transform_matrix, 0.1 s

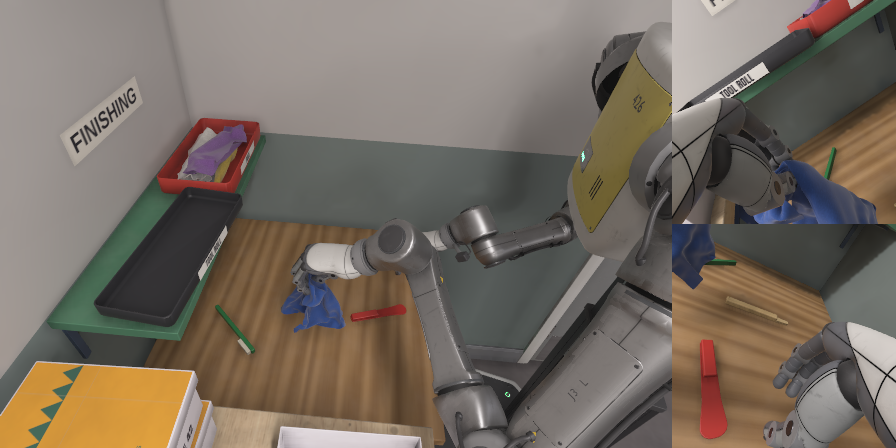R 375 -82 104, 8 12 -99, 99 -9 6, 34, tips 14 25 134, 25 76 136, 6 76 135, -11 77 132. L 554 169 270, 28 -4 -96, -95 -17 -27, 0, tips 19 -50 131, 24 -64 136, 6 -61 135, -12 -57 131. Base. Camera 363 647 885, 22 -71 -66, -94 -33 4
right matrix: 0.086 0.993 0.075 0.375 0.989 -0.094 0.116 -0.082 0.123 0.064 -0.990 0.104; gripper: 0.034; thumb: 0.014 0.025 0.134; index: 0.025 0.076 0.136; middle: 0.006 0.076 0.135; ring: -0.011 0.077 0.132
left matrix: 0.155 -0.948 0.279 0.554 -0.984 -0.174 -0.042 0.169 0.089 -0.268 -0.959 0.270; gripper: 0.000; thumb: 0.019 -0.050 0.131; index: 0.024 -0.064 0.136; middle: 0.006 -0.061 0.135; ring: -0.012 -0.057 0.131
base: 0.000 0.000 0.000

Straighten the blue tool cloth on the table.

right matrix: 0.089 0.993 0.075 0.376 0.989 -0.097 0.112 -0.083 0.119 0.064 -0.991 0.104; thumb: 0.015 0.025 0.134; ring: -0.011 0.076 0.132
left matrix: 0.144 -0.940 0.309 0.546 -0.986 -0.164 -0.041 0.181 0.089 -0.299 -0.950 0.289; thumb: 0.020 -0.067 0.123; index: 0.022 -0.047 0.128; middle: 0.006 -0.054 0.131; ring: -0.012 -0.058 0.131
